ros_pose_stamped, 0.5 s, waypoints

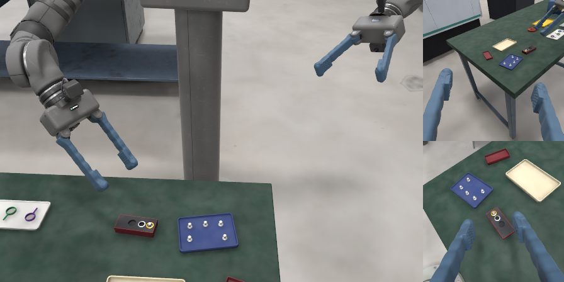R 671 -66 124, 35 63 -70, 88 -48 1, 60. L 433 380 243, 79 -51 -34, -60 -74 -29, 124. Camera 1200 181 639, -78 -9 -62, -12 99 0
right_pose: {position: {x: 0.6712, y: -0.0659, z: 0.1236}, orientation: {x: -0.792, y: -0.470, z: -0.337, w: 0.195}}
right_gripper: {position: 0.0598}
left_pose: {position: {x: 0.4330, y: 0.3804, z: 0.2426}, orientation: {x: 0.741, y: -0.350, z: 0.568, w: 0.074}}
left_gripper: {position: 0.1240}

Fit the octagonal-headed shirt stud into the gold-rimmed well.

finished: true
